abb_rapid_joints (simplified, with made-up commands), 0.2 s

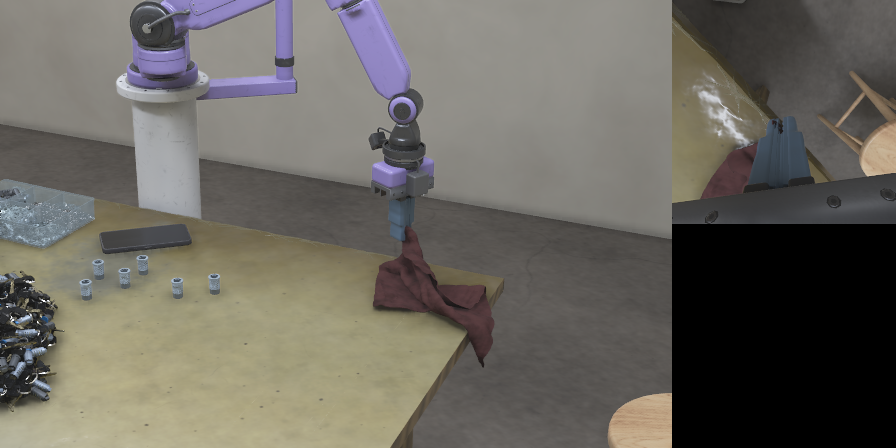R joints 5 -64 60 91 -1 29 36, 351 343 801, 0 -1 -100, -39 92 -1, 2. Camera 1960 -192 1568, -88 23 -41, 25 97 1
MoveAbsJ [5.2,-64.0,60.3,91.3,-0.8,28.6,36.2], v10, fine, tool0;
g_MoveTo 2.4;

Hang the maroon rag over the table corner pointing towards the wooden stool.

MoveAbsJ [3.6,-64.1,63.0,90.3,-0.1,26.5,41.3], v150, fine, tool0;
g_MoveTo 0.0;
